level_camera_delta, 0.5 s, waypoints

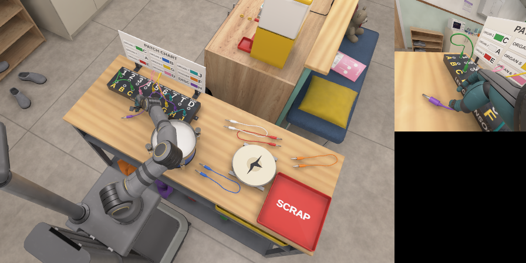R -316 1171 731, -45 89 -8, -17 0 98, 13, tips 13 21 105, 13 58 105, 5 37 62. Base. Camera 1259, 0 89 45, 100 0 0

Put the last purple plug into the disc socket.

R497540500500499501499t500500500i500500500m500500500
